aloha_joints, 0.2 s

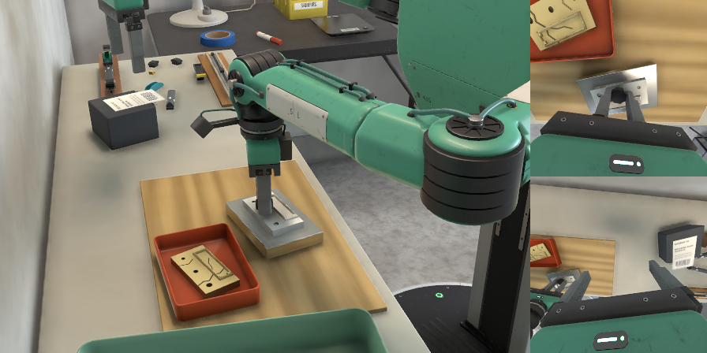R joints 112 45 -98 88 -75 98 -137, 631 -287 247, 0 0 -100, 0 -100 0, 110. L joints 87 19 -89 103 87 -91 -121, 520 -5 64, 0 0 -100, -41 -91 0, 27. Torso joints 511. Camera 940 818 604, -40 -78 -47, -88 47 -3
[1.516, 0.329, -1.552, 1.789, 1.517, -1.583, -2.104, 0.24, 1.956, 0.791, -1.709, 1.536, -1.307, 1.715, -2.396, 1.00, 0.511]

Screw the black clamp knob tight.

[1.515, 0.327, -1.557, 1.788, 1.511, -1.586, -2.582, 0.16, 1.952, 0.792, -1.711, 1.538, -1.310, 1.710, -2.396, 1.00, 0.513]
